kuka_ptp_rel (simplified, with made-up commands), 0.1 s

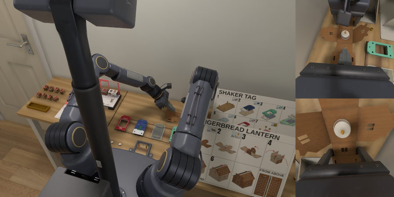R joints -4 70 -16 66 -24 45 99, 603 -255 14, 2 -21 -98, 99 12 0, 83. L joints 2 76 22 70 -1 29 -81, 582 -88 63, 8 -66 -74, -99 -12 0, 0. Torso joints 572. Base. Camera -309 -215 974, 70 22 -68, 30 -95 0

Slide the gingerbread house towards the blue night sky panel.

R: PTP_REL {A1 0.07, A2 -0.01, A3 0.03, A4 -0.05, A5 0.03, A6 0.09, A7 -0.10}
R: GRIP(69.8)
